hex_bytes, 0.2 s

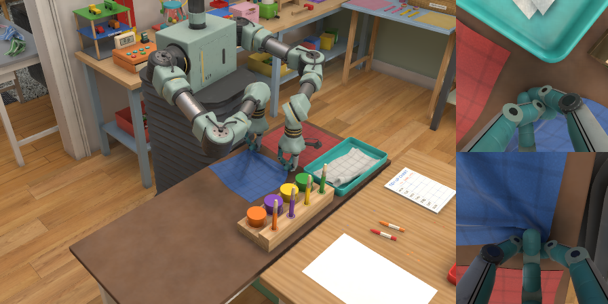R 98 995 1403, 0 100 0, -23 0 97, 9, tips 0 -5 144, 1 9 142, 21 -13 130. L 216 995 1275, 0 100 0, 29 0 -96, 7, tips 0 1 143, -21 12 129, 3 -8 140. Base. Camera 1009, -1 59 81, 100 1 0

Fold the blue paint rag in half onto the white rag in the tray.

80A7F379A800800800DFB8008008008008008008008008007F58067A1800800800DFB800800800800800800800800800800800800
